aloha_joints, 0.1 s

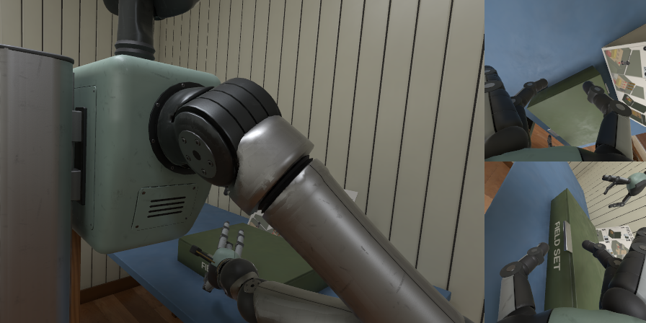R joints 31 47 -98 132 22 -22 56, 329 80 902, 44 85 -30, 55 1 84, 54, tips 0 -36 145, 23 103 129, 0 35 146, -23 103 129. L joints 115 45 -127 71 -77 23 -100, 606 431 1003, 1 -1 -100, 83 -55 1, 57, tips 0 38 145, 23 -102 130, 0 -36 146, -23 -102 129. Torso joints 743. Base. Camera -184 -531 1266, 69 72 -11, 73 -68 7
[2.013, 0.785, -2.225, 1.248, -1.345, 0.398, -1.749, 0.45, 0.000, 0.038, 0.145, 0.023, -0.102, 0.130, 0.000, -0.036, 0.146, -0.023, -0.102, 0.129, 0.540, 0.818, -1.714, 2.297, 0.391, -0.381, 0.978, 0.43, 0.000, -0.036, 0.145, 0.023, 0.103, 0.129, 0.000, 0.035, 0.146, -0.023, 0.103, 0.129, 0.743, 0.000, 0.000, 0.000]

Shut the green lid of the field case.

[2.013, 0.786, -2.225, 1.248, -1.344, 0.397, -1.749, 0.46, 0.000, 0.039, 0.145, 0.023, -0.103, 0.129, 0.000, -0.037, 0.146, -0.023, -0.103, 0.129, 0.543, 0.916, -1.711, 2.384, 0.380, -0.368, 0.976, 0.45, 0.000, -0.038, 0.145, 0.023, 0.102, 0.129, 0.000, 0.036, 0.146, -0.023, 0.103, 0.129, 0.743, 0.000, 0.000, 0.000]
